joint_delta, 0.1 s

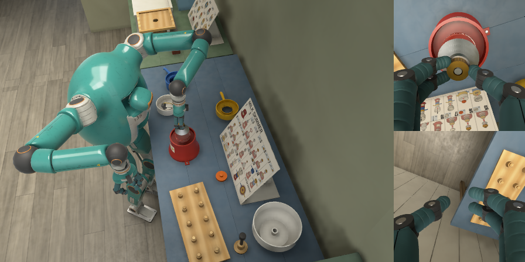R joints 115 108 -99 117 110 -91 -30, 332 -417 322, -1 1 -100, 50 87 0, 24, tips 0 -21 145, 12 20 146, -12 20 146. L joints 101 43 -82 118 -83 79 -162, 333 32 213, -1 0 -100, -23 97 0, 21, tips 0 20 145, 12 -19 146, -12 -19 147. Torso joints 486. Base. Camera 862 -899 1470, -27 57 -78, 92 39 -4

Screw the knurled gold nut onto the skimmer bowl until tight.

R499499499500500500500501t500500500i500500500m500500500 L501500501500503501505505t500503500i500497500m500497500
